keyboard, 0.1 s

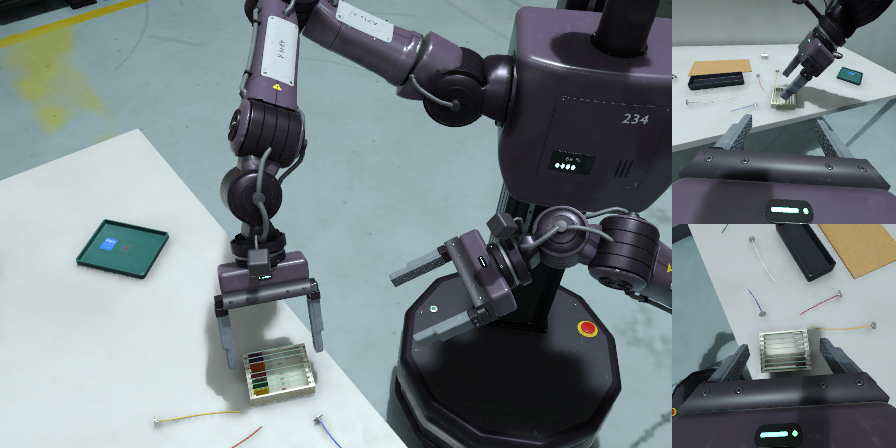R -69 765 520, 14 84 -53, -97 1 -24, 102. L 108 723 560, -89 41 -22, -24 0 97, 90. Camera 826, 1 71 70, 100 -1 0

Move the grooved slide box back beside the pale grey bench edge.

R> d1 f2 s1
